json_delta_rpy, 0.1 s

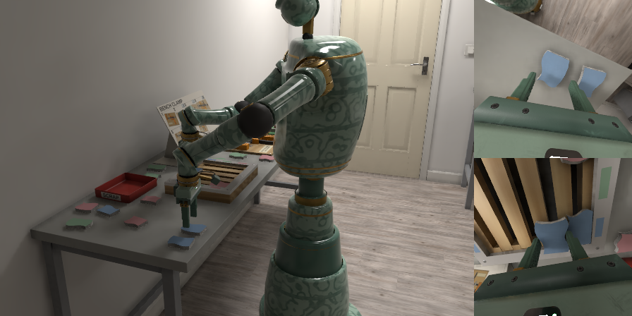R 470 -30 74, 1 -2 -100, 28 96 -2, 49. L 430 348 47, 1 0 -100, 19 98 0, 66. Base. Camera 235 1647 708, 3 -94 -33, -100 -3 -1

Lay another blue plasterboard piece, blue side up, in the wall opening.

{"right": {"position": {"x": -0.4, "y": 0.1, "z": -1.8}, "rotation": {"roll": 0.0, "pitch": 0.0, "yaw": 0.3}, "grip": 0.36}, "left": {"position": {"x": -0.5, "y": 0.4, "z": -6.7}}}
